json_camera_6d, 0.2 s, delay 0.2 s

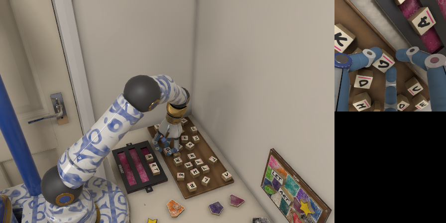R -9 150 1268, -21 80 56, -66 -54 53, 26, tips 0 -22 146, 16 9 145, -19 12 146. Camera 934, -1 -79 -62
{"arm": {"position": [-0.009, 0.150, 1.268], "rotation": [-0.724, 0.261, -0.639, -0.658, -0.538, 0.526], "gripper": 0.026, "thumb": [0.000, -0.022, 0.146], "index": [0.016, 0.009, 0.145], "middle": [-0.019, 0.012, 0.146]}}

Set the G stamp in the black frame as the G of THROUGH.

{"arm": {"position": [-0.009, 0.148, 1.266], "rotation": [-0.724, 0.261, -0.638, -0.658, -0.538, 0.527], "gripper": 0.009, "thumb": [0.000, -0.018, 0.144], "index": [0.013, 0.008, 0.144], "middle": [-0.015, 0.007, 0.144]}}
